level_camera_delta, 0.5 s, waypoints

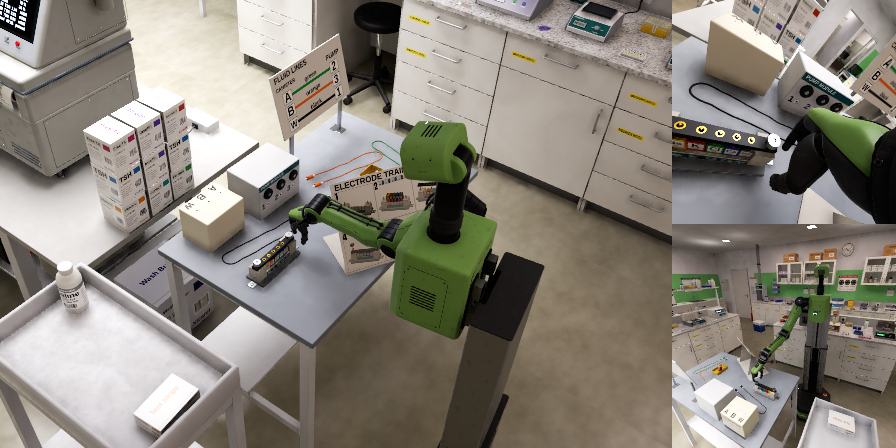R -66 1624 1686, 1 100 1, -51 0 86, 25, tips 15 19 124, 15 75 125, 7 43 74, -10 40 66. Base. Camera 2586, 2 68 73, 100 -3 0

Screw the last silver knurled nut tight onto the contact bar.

R473499503526445478489t501510499i501489498m500500499r500500498 B500500500
